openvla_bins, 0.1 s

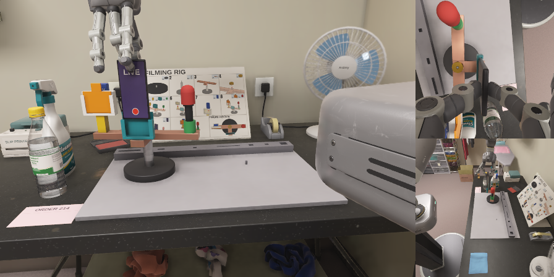R -174 -173 627, 16 97 20, -11 22 -97, 2, tips 0 -15 175, 30 103 174, 0 11 178, -30 94 177. Camera 330, -2 -95 -30

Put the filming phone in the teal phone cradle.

128 130 129 128 128 128 0 128 128 128 128 128 128 128 128 128 128 128 128
